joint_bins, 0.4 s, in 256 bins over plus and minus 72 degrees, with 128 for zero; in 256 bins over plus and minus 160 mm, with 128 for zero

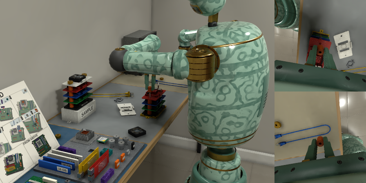R joints 86 99 -91 100 116 -90 -62, 340 -577 96, 1 1 -100, -100 1 -1, 18. L joints 95 1 -89 100 123 -112 46, 369 -72 150, 0 1 -100, 100 -1 0, 19. Torso joints 293. Base. Camera -159 1404 698, 35 -87 -34, -93 -38 1

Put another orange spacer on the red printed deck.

128 128 128 128 128 128 128 31 122 128 126 128 120 131 126 33 128 128 128 128
